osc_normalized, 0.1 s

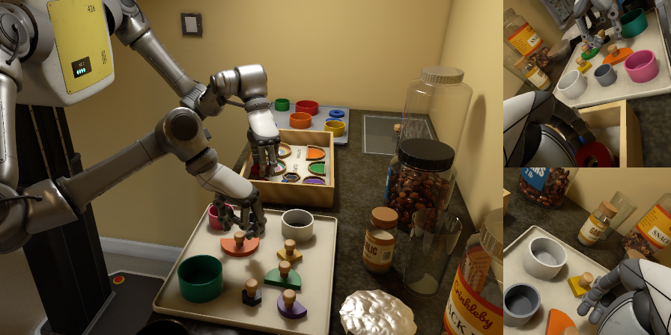R 600 -298 67, 0 0 -100, 99 -15 0, 35, tips 14 25 134, 26 76 135, 6 76 135, -11 43 71. L 587 -22 58, 0 -1 -100, -57 82 -1, 47, tips 13 -18 134, 26 -82 135, 6 -82 135, -11 -46 62. Base. Camera 783 -948 573, -20 85 -48, 97 22 -1

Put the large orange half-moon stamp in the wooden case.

[-0.003, 0.000, -0.022, 0.000, 0.000, 0.000, 0.32, 0.000, 0.000, 0.000, 0.000, 0.000, 0.000, 0.000, 0.000, 0.000, 0.000, 0.000, 0.000, -0.002, -0.002, -0.018, 0.000, 0.000, 0.000, 0.37, 0.000, 0.000, 0.000, 0.000, 0.000, 0.000, 0.000, 0.000, 0.000, 0.000, 0.000, 0.000, 0.000, 0.000, 0.000]
